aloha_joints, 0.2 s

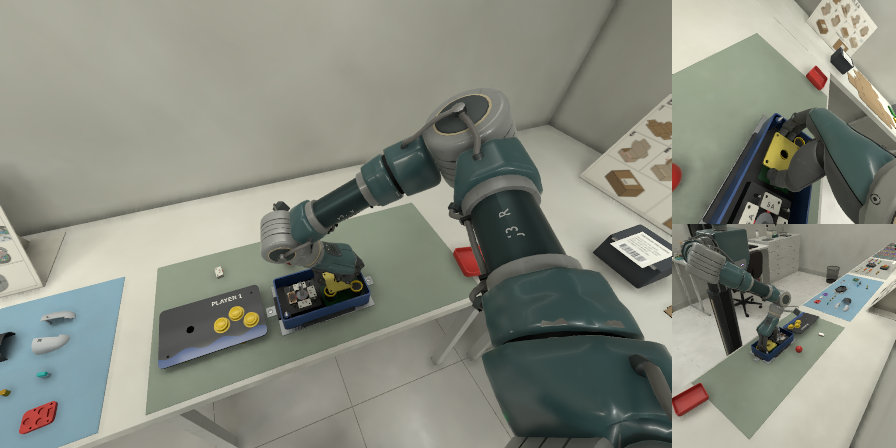R joints 99 26 -128 102 -99 91 -14, 485 -161 44, 0 -1 -100, 0 -100 1, 52, tips 15 14 124, 24 80 125, 6 80 125, -10 43 56, -22 41 51. Torso joints 688. Base. Head -20 46. Camera 130 -31 609, 65 -24 -72, -34 -94 0
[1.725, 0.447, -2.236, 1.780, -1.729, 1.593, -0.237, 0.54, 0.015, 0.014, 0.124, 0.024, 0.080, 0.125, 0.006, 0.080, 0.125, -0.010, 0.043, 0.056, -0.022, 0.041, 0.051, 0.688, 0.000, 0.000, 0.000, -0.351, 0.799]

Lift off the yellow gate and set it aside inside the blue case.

[1.725, 0.447, -2.236, 1.781, -1.730, 1.593, -0.236, 0.39, 0.015, 0.018, 0.124, 0.024, 0.078, 0.125, 0.006, 0.078, 0.124, -0.010, 0.043, 0.056, -0.021, 0.041, 0.051, 0.688, 0.000, 0.000, 0.000, -0.352, 0.799]
